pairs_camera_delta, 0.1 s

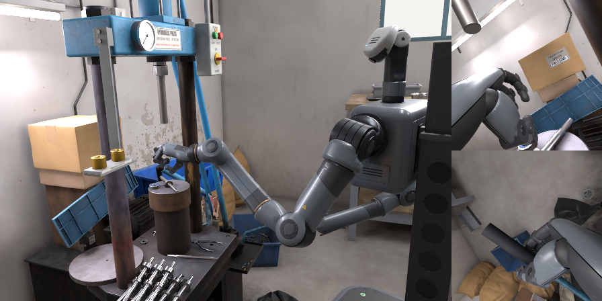R 345 271 1579, -18 -23 96, 23 93 27, 17, tips 17 30 124, 25 64 125, 6 64 125, -14 64 121. L -222 53 1243, -59 64 48, 77 64 9, 13, tips 17 -26 107, 26 -66 109, 6 -44 75, -13 -40 67. Base. Camera 1168, -4 -97 -24

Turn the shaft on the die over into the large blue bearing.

R: position x=+0 y=+0 z=+0 grip=+1 thumb thumb_x=+0 thumb_y=+0 thumb_z=+0 index index_x=+0 index_y=+0 index_z=+0 middle middle_x=+0 middle_y=+0 middle_z=+0 ring ring_x=+0 ring_y=+0 ring_z=+0 | L: position x=+11 y=+9 z=-15 rotation rx=+5.5 ry=-12.1 rz=-14.7 grip=+1 thumb thumb_x=+0 thumb_y=-1 thumb_z=+0 index index_x=+0 index_y=-1 index_z=+0 middle middle_x=+0 middle_y=+0 middle_z=+0 ring ring_x=+0 ring_y=+0 ring_z=+0 | base forward=+0 left=+0 turn_left=+0.0
